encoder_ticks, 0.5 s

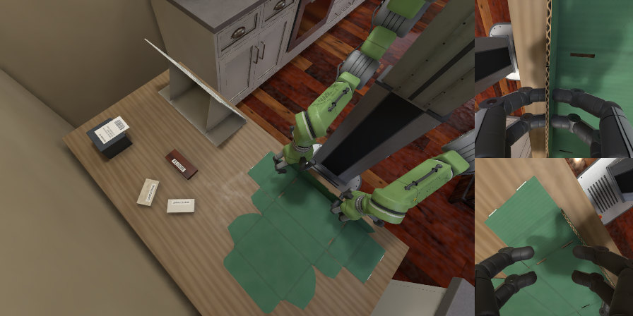R joints -3 -32 58 78 49 -126 -94, 410 -162 901, 4 8 -100, -79 61 2, 45, tips 18 -31 131, 18 31 130, -18 31 131, -18 -31 131. L joints -17 -23 49 67 53 -122 -120, 374 59 838, -15 -14 -98, 99 -3 -15, 0, tips 18 4 129, 18 -11 129, -18 -11 129, -18 3 128. Torso joints 810. Base. Camera 767 -116 1625, -31 -27 -91, -69 73 2
2016,1680,2705,2932,2602,619,975,45,18,-31,131,18,31,130,-18,31,131,-18,-31,131,1851,1787,2602,2810,2646,657,678,0,18,4,129,18,-11,129,-18,-11,129,-18,3,128,810,0,0,2048

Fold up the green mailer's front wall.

2085,1669,2670,2978,2645,591,690,46,18,-31,131,18,30,130,-18,30,130,-18,-31,131,1851,1818,2593,2784,2644,660,676,0,18,-10,117,18,13,112,-18,12,113,-18,-20,107,810,0,0,2048
